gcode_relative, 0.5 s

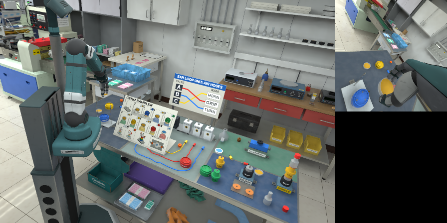R 103 496 1102, 1 0 -100, 11 99 0, 46, tips 15 13 124, 24 74 125, 6 74 125. Base. Camera 429 -1027 1786, 9 88 -47, 99 -5 9

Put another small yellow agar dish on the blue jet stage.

G91 G1 X-3.6 Y1.6 Z-95.8 A0.0 B0.0 C0.5 S30.8
